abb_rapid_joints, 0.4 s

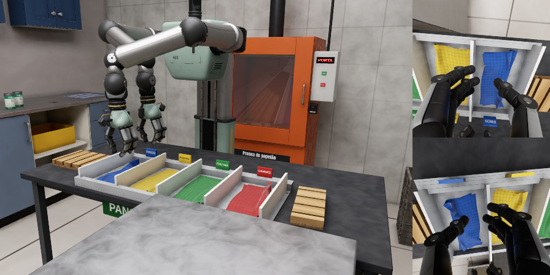R joints 97 -5 -115 88 -60 8 83, 455 107 128, -2 8 -100, -19 98 9, 25, tips 0 -33 145, 23 20 147, 0 10 147, -23 20 147. L joints 95 14 -118 65 -69 14 -116, 634 140 130, 0 3 -100, 20 -98 -3, 25, tips 0 33 145, 23 -20 147, 0 -10 147, -23 -20 146. Torso joints 818. Base. Camera 1318 1052 460, -77 -59 -25, -61 79 1
T_ROB_R: MoveAbsJ [97.0,-5.0,-114.7,88.3,-59.9,8.2,83.2], vmax, fine, tool0;
T_ROB_R: g_MoveTo 25.0;
T_ROB_R: Set_thumb [0.0,-32.6,144.9];
T_ROB_R: Set_index [23.0,19.8,146.8];
T_ROB_R: Set_middle [0.0,10.1,146.9];
T_ROB_R: Set_ring [-23.0,19.6,146.7];
T_ROB_L: MoveAbsJ [94.6,13.7,-117.7,65.2,-68.9,13.8,-115.7], vmax, fine, tool0;
T_ROB_L: g_MoveTo 24.9;
T_ROB_L: Set_thumb [0.0,32.6,145.2];
T_ROB_L: Set_index [23.0,-19.6,146.7];
T_ROB_L: Set_middle [0.0,-10.0,146.7];
T_ROB_L: Set_ring [-23.0,-19.7,146.4];
Set_torso [817.5];
Set_base [0.0,0.0,0.0];

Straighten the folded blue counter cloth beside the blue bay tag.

T_ROB_R: MoveAbsJ [96.9,-4.9,-115.4,87.9,-60.1,8.2,82.5], vmax, fine, tool0;
T_ROB_R: g_MoveTo 25.5;
T_ROB_R: Set_thumb [0.0,-33.2,144.6];
T_ROB_R: Set_index [23.0,20.2,146.5];
T_ROB_R: Set_middle [0.0,10.0,146.9];
T_ROB_R: Set_ring [-23.0,20.0,146.4];
T_ROB_L: MoveAbsJ [93.9,13.0,-117.6,63.8,-68.1,14.1,-116.1], vmax, fine, tool0;
T_ROB_L: g_MoveTo 24.7;
T_ROB_L: Set_thumb [0.0,31.9,145.2];
T_ROB_L: Set_index [23.0,-20.1,146.4];
T_ROB_L: Set_middle [0.0,-9.5,146.8];
T_ROB_L: Set_ring [-23.0,-19.8,146.3];
Set_base [0.0,0.1,0.0];
